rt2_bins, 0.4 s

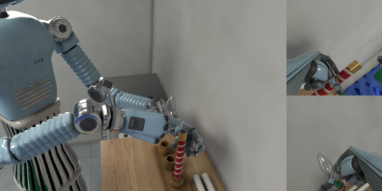R 623 116 324, -14 84 -53, 98 19 4, 2, tips 17 70 126, 16 107 128, 7 69 79, -9 64 58, -22 62 51. L 664 151 194, 18 -98 -1, -98 -18 0, 37, tips 16 -62 127, 25 -114 127, 6 -115 128, -10 -63 72, -21 -61 63. Camera 883 -389 791, -47 68 -56, 82 57 0

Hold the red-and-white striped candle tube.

0 159 148 141 125 126 128 255 128 128 128 128 128 128 128 128 128 128 128 128 128 128 128 128 128 128 128 128 128 202 127 123 129 128 133 128 128 133 128 128 128 128 128 128 128
